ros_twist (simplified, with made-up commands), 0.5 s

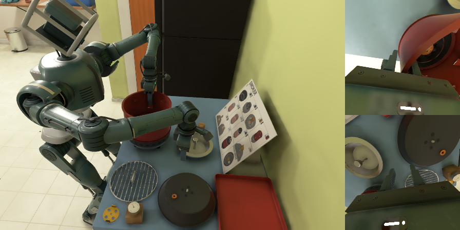R 585 -161 150, 0 0 -100, 0 -100 0, 40. L 349 129 163, 1 -7 -100, 16 -98 7, 28. Base. Camera 660 -734 803, -17 76 -62, 97 24 2

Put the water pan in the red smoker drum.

right_twist: {linear: {x: 0.018, y: 0.081, z: 0.041}, angular: {x: -0.01, y: -0.07, z: 0.00}}
right_gripper: {position: 0.040}
left_twist: {linear: {x: 0.005, y: -0.001, z: 0.104}, angular: {x: 0.00, y: 0.00, z: 0.01}}
left_gripper: {position: 0.028}
cmd_vel: {linear: {x: 0.000, y: 0.000}, angular: {z: 0.000}}
